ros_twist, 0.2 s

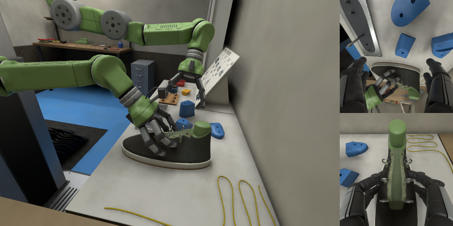R 584 -29 61, 70 2 -71, 4 -100 1, 43, tips 19 -28 145, 18 31 146, -18 45 147, -18 -45 146. L 595 146 116, -11 -43 -90, 99 -3 -11, 126, tips 18 74 147, 18 -74 147, -18 -74 147, -18 74 147. Base. Camera 639 -397 349, -14 87 -47, 98 20 7

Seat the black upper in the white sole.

right_twist: {linear: {x: 0.002, y: 0.000, z: 0.012}, angular: {x: 0.02, y: -0.01, z: 0.00}}
right_gripper: {position: 0.028}
right_thumb: {thumb_x: 0.000, thumb_y: 0.000, thumb_z: 0.000}
right_index: {index_x: 0.000, index_y: 0.000, index_z: 0.000}
right_middle: {middle_x: 0.000, middle_y: 0.000, middle_z: 0.000}
right_ring: {ring_x: 0.000, ring_y: 0.000, ring_z: 0.000}
left_twist: {linear: {x: 0.000, y: 0.000, z: 0.000}, angular: {x: 0.00, y: 0.00, z: 0.00}}
left_gripper: {position: 0.126}
left_thumb: {thumb_x: 0.000, thumb_y: 0.000, thumb_z: 0.000}
left_index: {index_x: 0.000, index_y: 0.000, index_z: 0.000}
left_middle: {middle_x: 0.000, middle_y: 0.000, middle_z: 0.000}
left_ring: {ring_x: 0.000, ring_y: 0.000, ring_z: 0.000}
cmd_vel: {linear: {x: 0.000, y: 0.000}, angular: {z: 0.00}}
